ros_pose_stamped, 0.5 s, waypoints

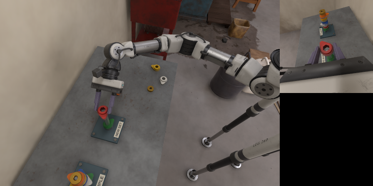R 711 437 191, -30 74 -60, 93 37 0, 43. Base. Camera 448 601 753, 29 -46 -84, -82 -58 4
pose: {position: {x: 0.7113, y: 0.4372, z: 0.1906}, orientation: {x: -0.501, y: -0.741, z: -0.252, w: 0.370}}
gripper: {position: 0.0433}
base: {forward: 0.0000, left: 0.0000, turn_left: 0.000}

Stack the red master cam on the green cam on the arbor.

pose: {position: {x: 0.7100, y: 0.4373, z: 0.1225}, orientation: {x: -0.497, y: -0.743, z: -0.250, w: 0.372}}
gripper: {position: 0.0333}
base: {forward: -0.0002, left: 0.0001, turn_left: 0.000}
